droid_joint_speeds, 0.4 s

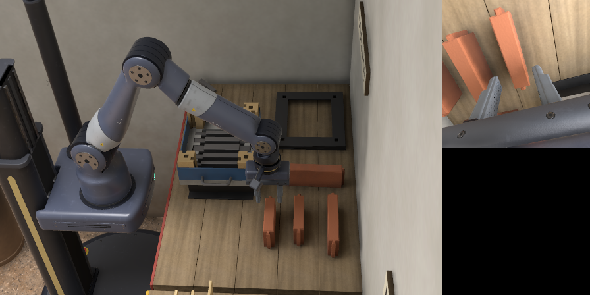R joints 8 38 82 0 60 81, 534 -70 113, 0 0 -100, -100 -1 0, 46. Torso joints 410. Base. Camera 642 -1259 1465, -13 71 -69, 99 11 -8

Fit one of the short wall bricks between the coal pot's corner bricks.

[0.03, 0.02, 0.01, 0.00, -0.03, -0.03, 0.58, 0.000, 0.000, 0.000, 0.000]
